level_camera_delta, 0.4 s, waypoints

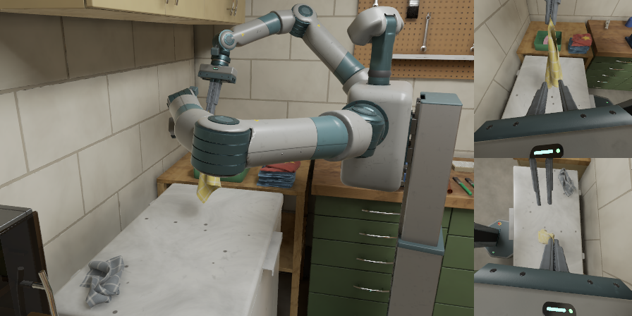R -94 267 1361, -19 93 -32, -92 -6 39, 2. L -112 349 1205, 10 66 74, 99 -10 -5, 28. Base. Camera 665, 0 30 95, 100 -1 0

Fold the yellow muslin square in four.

R502477507528495503498 L479518467527513504503 B500500500
